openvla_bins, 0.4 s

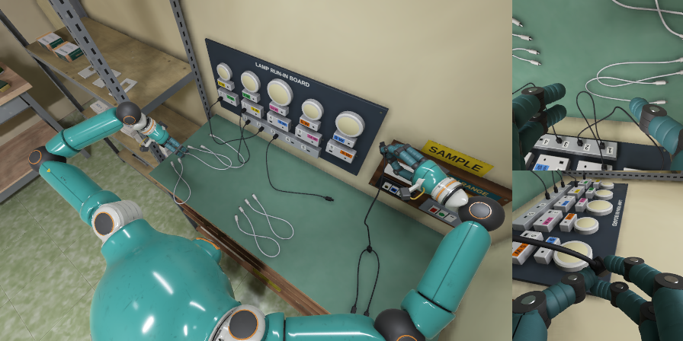R 352 -48 683, -45 -58 68, -28 -63 -73, 0, tips 0 -8 144, 12 13 146, -12 -1 142. L -299 -86 999, 43 40 81, -65 -49 58, 60, tips 0 39 146, 12 -38 146, -12 -38 147. Base. Camera 1024, -7 -55 -83

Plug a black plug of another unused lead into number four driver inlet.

125 130 127 128 128 128 0 128 128 128 128 128 128 128 128 128 128 128 128 128 128 128 123 128 128 128 128 128 128 128 128 128 128 128 128
